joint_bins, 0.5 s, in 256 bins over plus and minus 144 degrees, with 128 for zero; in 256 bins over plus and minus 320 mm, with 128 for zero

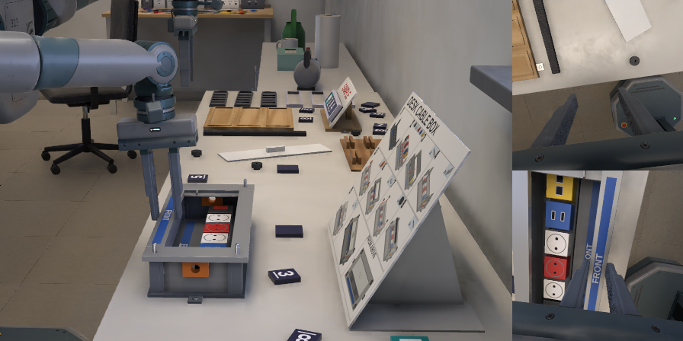R joints 100 74 -105 122 -94 81 138, 487 -418 78, 8 0 -100, -100 0 -8, 28. L joints 121 65 -113 130 -77 86 62, 443 336 179, 0 0 -100, 0 -100 0, 70. Torso joints 601. Base. Camera 670 -1714 533, -2 96 -28, 100 2 0

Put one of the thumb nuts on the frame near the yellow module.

128 128 128 128 128 129 128 83 128 128 128 128 128 128 128 139 128 128 128 128
